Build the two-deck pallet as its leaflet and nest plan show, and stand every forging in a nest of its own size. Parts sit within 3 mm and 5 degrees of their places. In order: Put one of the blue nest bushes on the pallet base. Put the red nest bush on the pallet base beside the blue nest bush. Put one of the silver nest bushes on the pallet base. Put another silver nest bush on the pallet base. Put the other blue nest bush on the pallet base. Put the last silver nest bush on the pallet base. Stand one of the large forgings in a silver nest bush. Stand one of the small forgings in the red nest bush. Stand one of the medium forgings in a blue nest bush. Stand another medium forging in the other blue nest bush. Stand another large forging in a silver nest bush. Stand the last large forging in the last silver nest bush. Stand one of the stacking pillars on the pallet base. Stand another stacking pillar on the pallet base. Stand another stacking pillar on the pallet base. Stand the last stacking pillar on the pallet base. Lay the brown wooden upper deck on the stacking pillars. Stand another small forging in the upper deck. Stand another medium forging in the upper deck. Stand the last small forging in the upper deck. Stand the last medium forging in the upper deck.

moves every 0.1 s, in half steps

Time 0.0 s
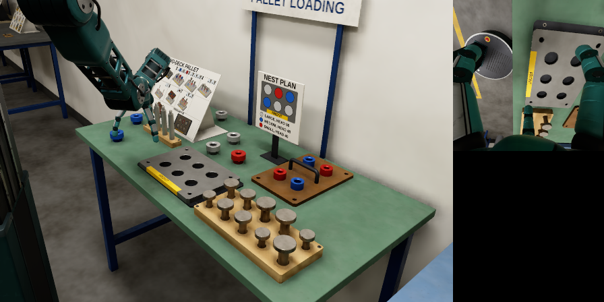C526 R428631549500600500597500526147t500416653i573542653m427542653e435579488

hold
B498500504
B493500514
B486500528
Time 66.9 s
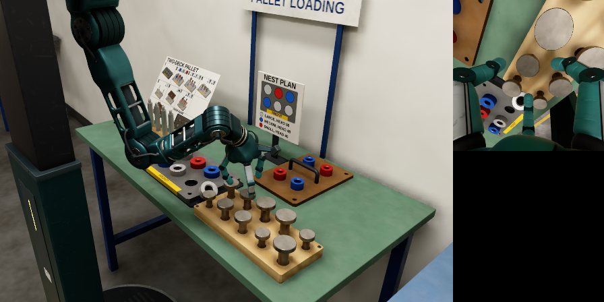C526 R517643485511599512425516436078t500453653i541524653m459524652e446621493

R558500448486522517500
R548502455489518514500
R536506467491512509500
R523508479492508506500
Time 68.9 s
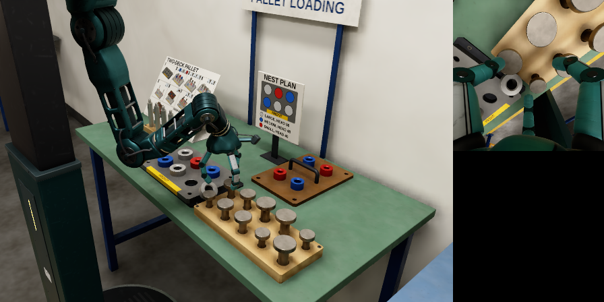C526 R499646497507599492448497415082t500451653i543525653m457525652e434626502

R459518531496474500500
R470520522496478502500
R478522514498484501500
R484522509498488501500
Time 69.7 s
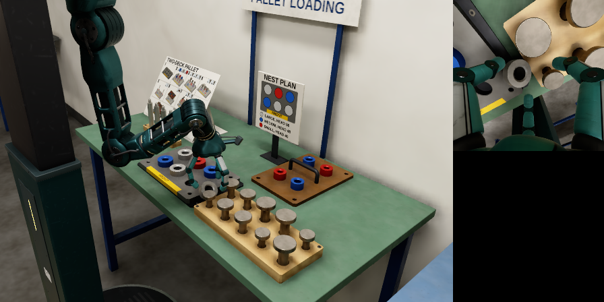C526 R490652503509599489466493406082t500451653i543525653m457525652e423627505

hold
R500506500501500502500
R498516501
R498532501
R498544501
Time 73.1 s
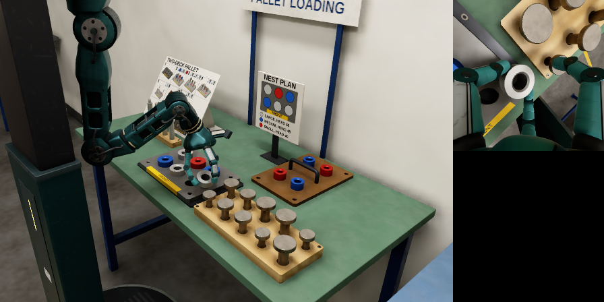C526 R485652508521590463448478417067t500459652i543525653m470517658e407627506

R484502518476514486500
R487502519476514486500
R485504520477514488500
R487504519475514489500
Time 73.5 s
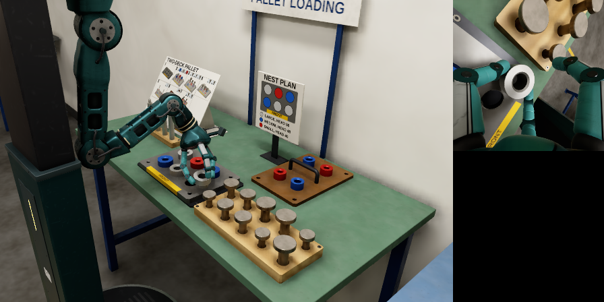C526 R482653512525580446437470428067t500459652i543525653m470517658e404626500

R487504519475514489500
R489504516481512491500
R491502510486508493500
R495500504492504497500
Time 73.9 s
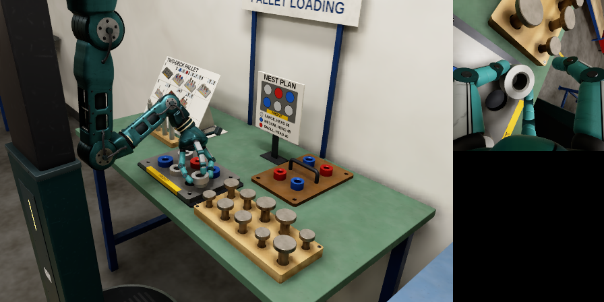C526 R480653514525570433430465437067t500459652i543525653m470517658e408626498

hold
hold
R500506500502500504500
R503512501502500505500
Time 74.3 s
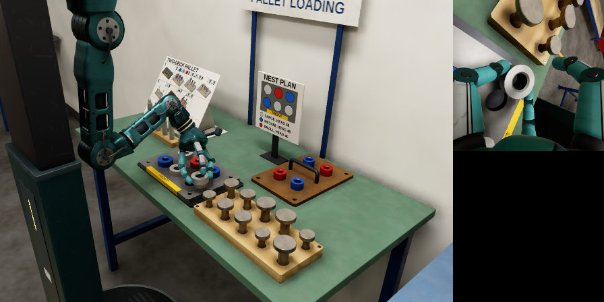C526 R480654514523571433431464437067t500459652i543525653m470517658e408626498

R503514501501500506500
R502512499501500506500
R500508500
R501506502
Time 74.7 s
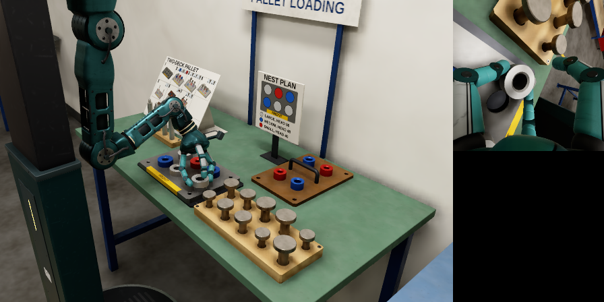C526 R480656514521572434432462437067t500459652i543525653m470517658e409627499

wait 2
R500502500t500500501m507496499
Rt500500501m502499499
Rt500500499m499500500
R500500500t500500499i501501500m498501500
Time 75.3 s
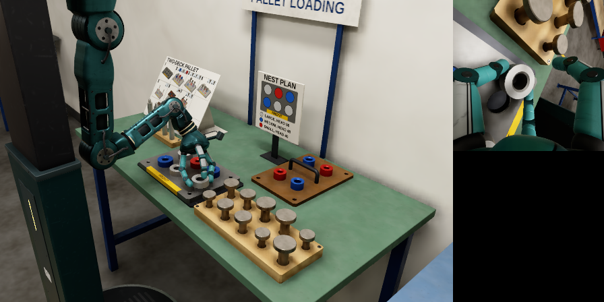C526 R480657514521572434432462437068t500457652i543525653m469518658e409627499

Rt500499499i502501500m498501500
Rt500498500i503502500m498501499
Rt500495500i506503500m496502498
Rt500490501i509505500m493504497
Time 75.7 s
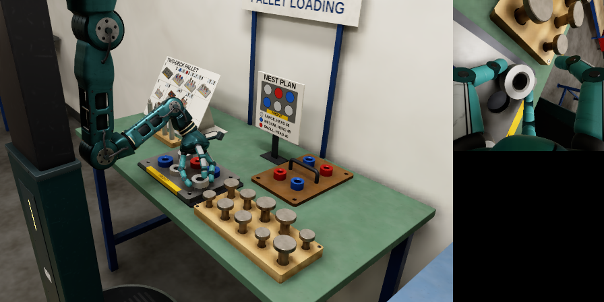C526 R480657514521572434432462437077t500453652i548527653m466520656e409627499

Rt500493501i506503500m492505497
Rt500498500i502501500m491505497
Rt500502500i498499500m493504498
Ri497498500m496502499
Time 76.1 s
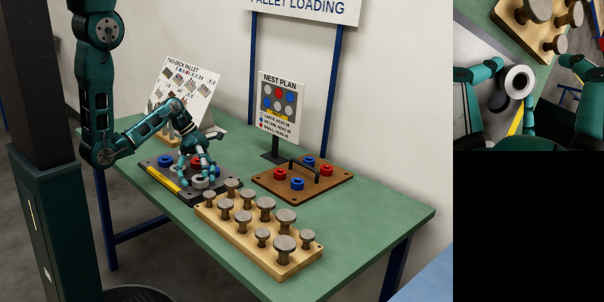C526 R480657514521572434432462437089t500449652i551529653m457525653e409627499

Ri496498500
Ri496498500
Ri496498500
R500500500503500501500i496498500
R502500499508498503500
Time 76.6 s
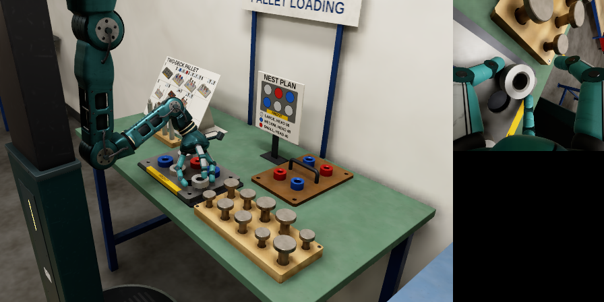C526 R480657514521573435432463437085t500450653i545526653m456525653e409627499

R502498499516496506500i498499500
R502498499524496509500m501500500
R502498499529494511500
R503500501531494510500
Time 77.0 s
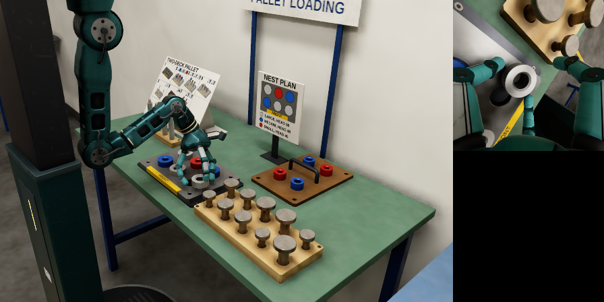C526 R481657515518585450437471428084t500450653i544525653m456525653e406626500

R503500501531494510500
R500502500532494512500
R500504500532492512500
R501504502532492512500
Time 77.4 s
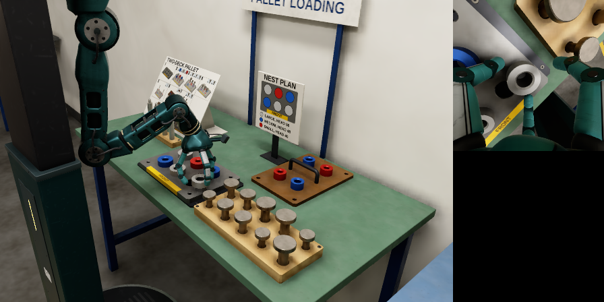C526 R481658516512595472443483419084t500450653i544525653m456525653e405626504

R499504503532494512500
R499504503531494515500
R499506503528494514500
R499506503525494511500
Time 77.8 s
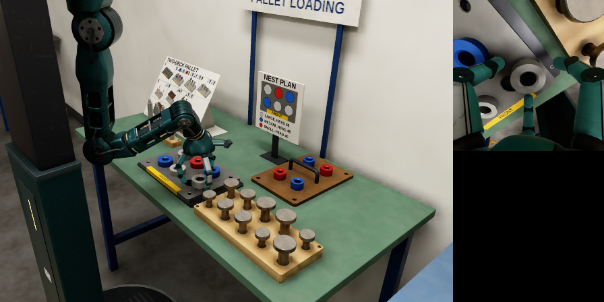C526 R480659517503600494448496415084t500450653i544525653m456525653e409627507

R501502502519496509500
R500500500
hold
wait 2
Rt500506500i495497500m505497500
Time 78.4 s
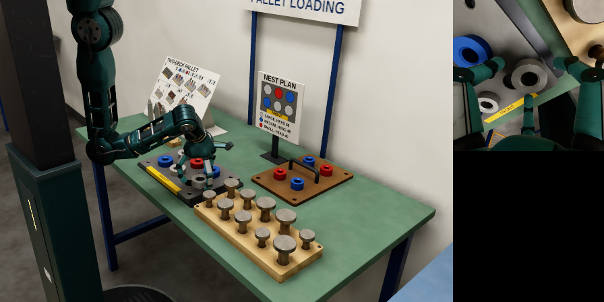C526 R480659517500600500449500414084t500450653i544525653m456525653e411627507

Rt500511500i490494500m510494500
Rt500512500i490494500m510494500
Rt500512500i489494500m511494500
hold
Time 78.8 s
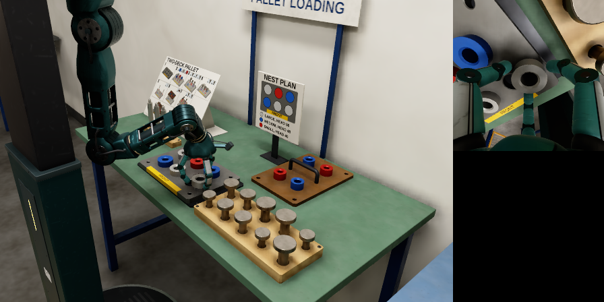C526 R480659517500600500449500414058t500464653i533519653m467519653e411627507

Rt500507498i491495497m509495497
Rt500515495i481489493m519489492
Rt500523491i472484486m528484486
R500494500500498500500t500523490i471483485m529484485
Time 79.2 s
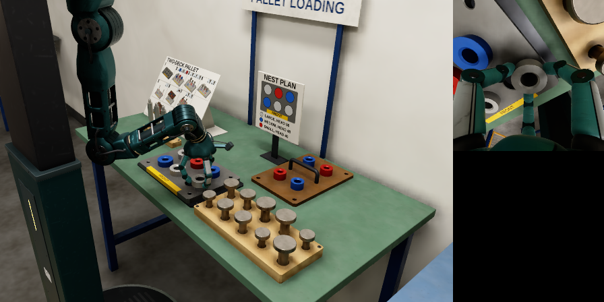C526 R480659517500600500449500414048t500468652i529517652m472516652e411627507

R498484501
R492480508500494500500t500522491i472484486m527484486
R482484519500486500500
R472488530500480500500m528484486
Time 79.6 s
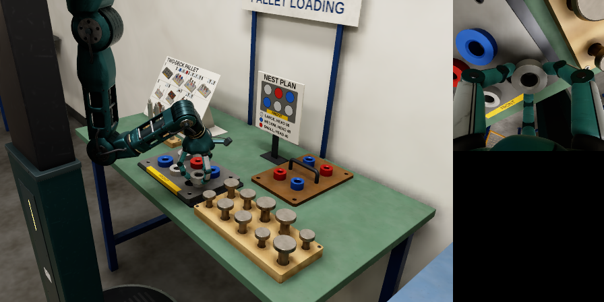C526 R478656519500600500454500411048t500469652i529517652m472516652e411627507

R467490534500478500500
R470498531500480500500
R478508521500486500500
R488510512503492501500
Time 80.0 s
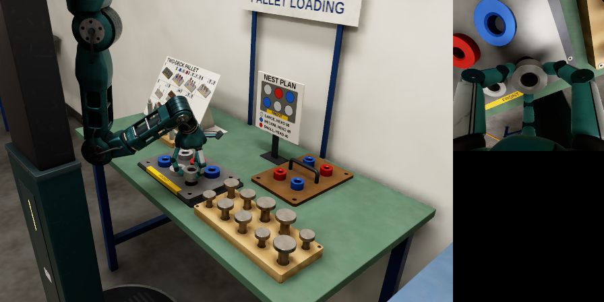C526 R472656525500600499467499406048t500469652i529517652m472516652e407627506

R495506504503496501500
hold
hold
hold
R501504502
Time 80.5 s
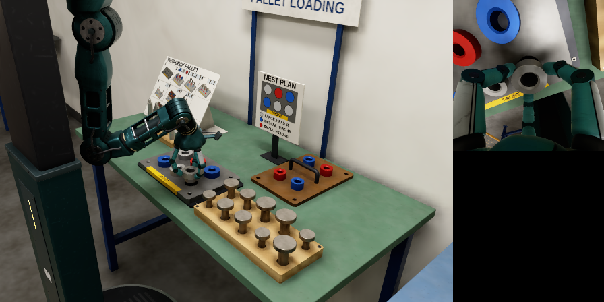C526 R472657526500600500469500405048t500469652i529517652m472516652e406627506

R503512501
R501516502
R500516500
R500518500
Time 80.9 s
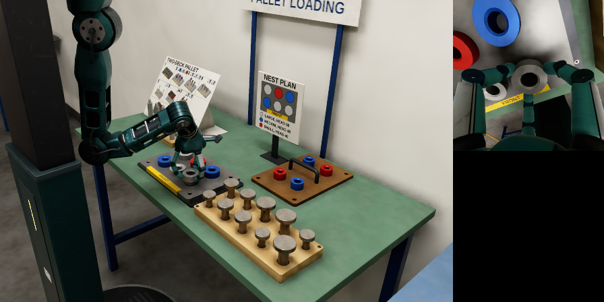C526 R472660526500600500469500405048t500469652i529517652m472516652e405626506

R500522500
R500518500
R500512500
hold
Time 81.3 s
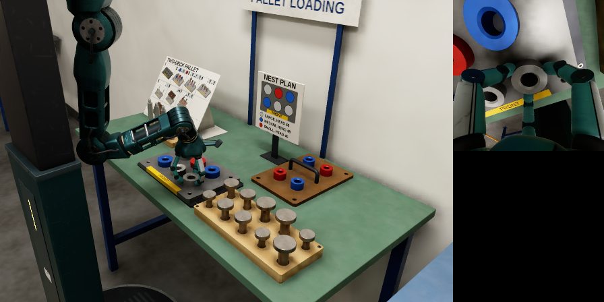C526 R472664526500600500469500405048t500469652i529517652m472516652e404626506

hold
Rt500517494i478487491m521488491
Rt500506498i492495498m508496498
R500498500t500499500i501500500m499500500
R500496500t500499500
R500488500t500499500i501501500m499501500
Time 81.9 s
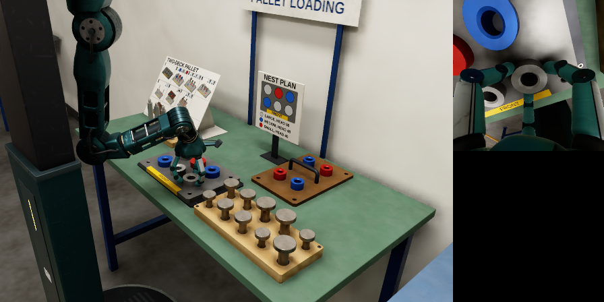C526 R472663526500600500469500405052t500467652i531518652m470517652e404626506

R500476500t500498500i501501500m499501500
R500454500497500499500t500494500i504503500m495503500
R505438496498502501500t500494500i505503500m495503500
R527436477500510500500t500495500i503502500
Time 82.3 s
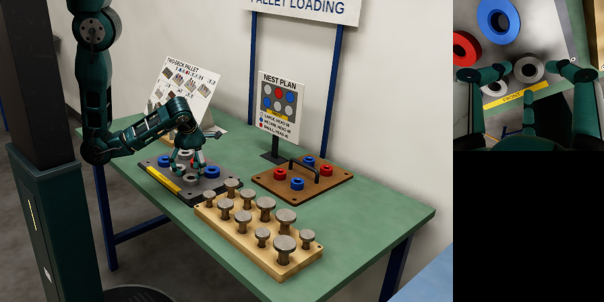C526 R472654526500600500468500405061t500461652i534520652m466519652e408627506

R550446454500518500500
R566464438500524500500
R575482432501526502500
R578492428499528503500
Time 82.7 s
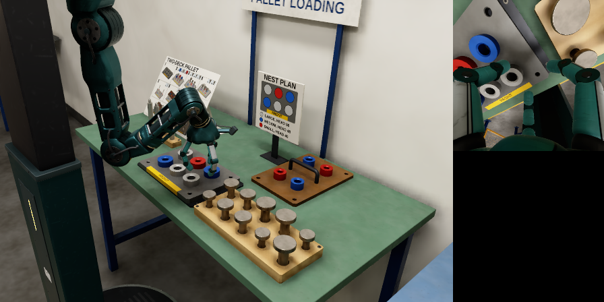C526 R485646514500600501453501412065t500459652i535520652m465520652e424627506

R578494428498528501500
R578494430497528499500
R578494428499528498500
R576492429499528498500
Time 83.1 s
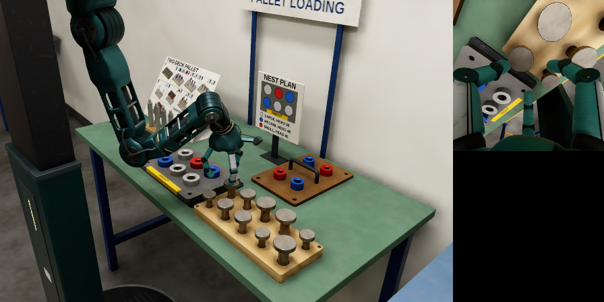C526 R502645499499600501436500423065t500459652i535520652m465520652e439624500

R576492429497526499500
R578494430497526499500
R577494431499528498500
R566496438499524498500
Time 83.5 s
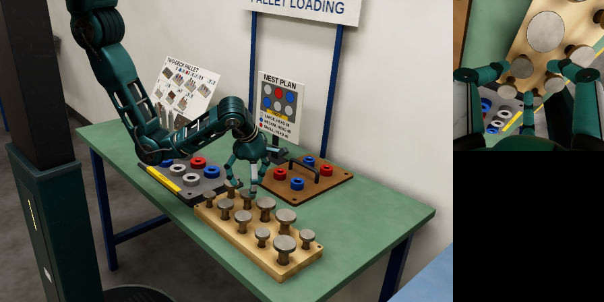C526 R519643483499600500422500438065t500459652i535520652m465520652e452619493

R556498449499520498500
R541504464499514498500
R526508475497510499500
R512508488
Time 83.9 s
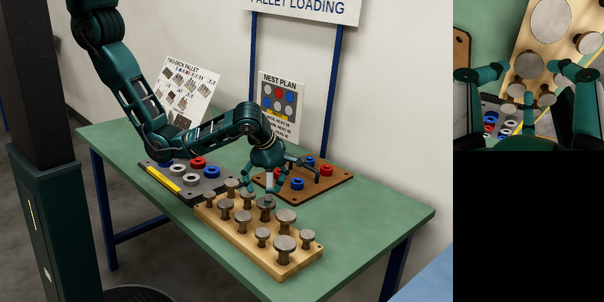C526 R528644475499600500415499447065t500459652i535520652m465520652e459614489

R504502498499502498500
hold
hold
R500510500
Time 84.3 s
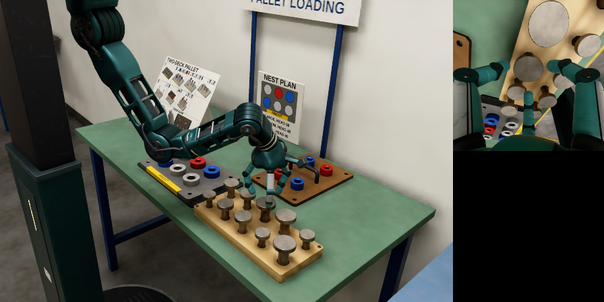C526 R529644474500600500415500448065t500459652i535520652m465520652e459614489

R500520500
R500526500
R501524502499498498500
R499520503
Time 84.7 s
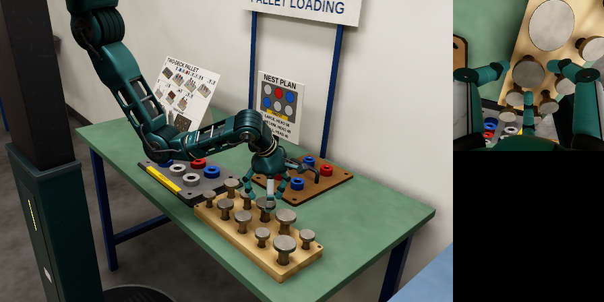C526 R529649474500600500415500448065t500459652i535520652m465520652e457615490

R498514501
hold
hold
R500500500
hold
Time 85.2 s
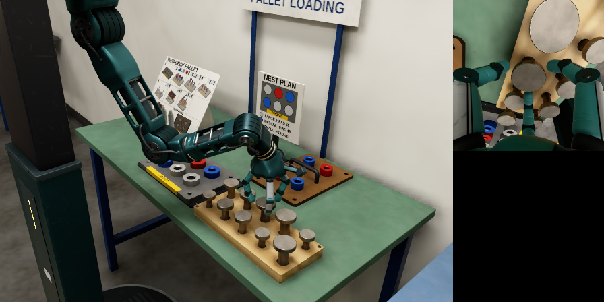C526 R529651474500600500415500447065t500459652i535520652m465520652e456616490

Rt500502500i498499500m502499500
Rt500508500i493496500m507496500
Rt500505500i496498500m504498500
Rt500506499i491495498m509495498
Rt500514496i481489493m519489493
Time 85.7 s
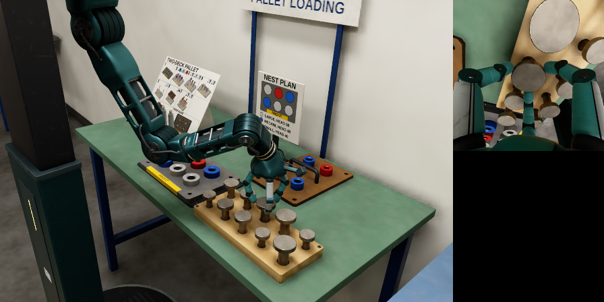C526 R529651474500600500415500447053t500465652i530518652m470517652e456616490

Rt500523491i472484486m528484486
R500498500t500523491i471483485m528484485
R500488500i472484486m528484486
R500474500501500502500t500521492
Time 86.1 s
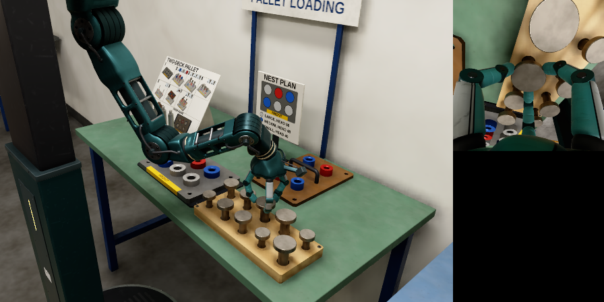C526 R529650475500600500415500447049t500467651i529517652m472516651e456616490

R502452499
R501436502
R496418511502498499500
R490412526502494499500
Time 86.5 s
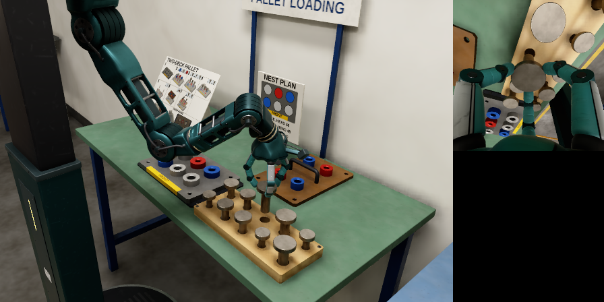C526 R528636476500600501416500446049t500467651i529517652m472516651e461613488

R477432556500488500500
R465460583498484501500
R458482602501482502500
R457494605501480502500
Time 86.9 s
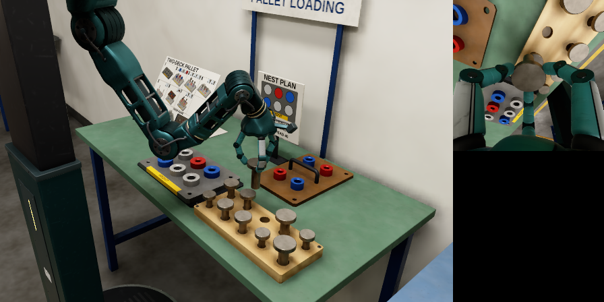C526 R521629494500600500423500437049t500467651i529517652m472516651e460615494

R457500605501480502500
R458502602500480500500
R458502602502480499500
R455502601503478501500
